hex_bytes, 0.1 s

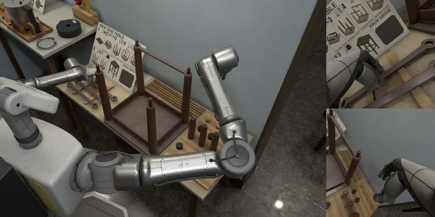R 222 798 877, 0 100 0, 24 0 97, 52, tips 13 16 134, 25 85 135, 7 85 135, -11 85 132. L -420 1193 1287, 0 100 0, -70 0 -72, 13, tips 16 -33 134, 24 -62 136, 6 -62 135, -11 -61 132. Base. Camera 1218, 0 74 67, 100 0 0

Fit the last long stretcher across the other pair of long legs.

8008008008008008007ED8008008008008008008008008008008008007FB7FE7DA800800800FFB800800800800800800800800800800800800800800800
